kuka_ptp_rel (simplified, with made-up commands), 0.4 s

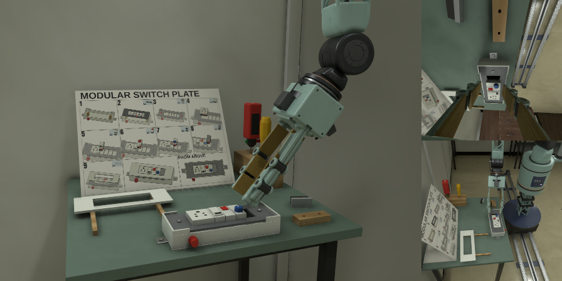R joints 60 47 138 -49 -39 -4, 483 -464 88, 59 -6 -81, 14 99 2, 66. Torso joints 152. Camera 812 219 344, -33 -92 -20, -94 33 1

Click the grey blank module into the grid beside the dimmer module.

PTP_REL {A1 -2.20, A2 -2.51, A3 2.54, A4 14.24, A5 4.19, A6 3.85}
GRIP(68.9)
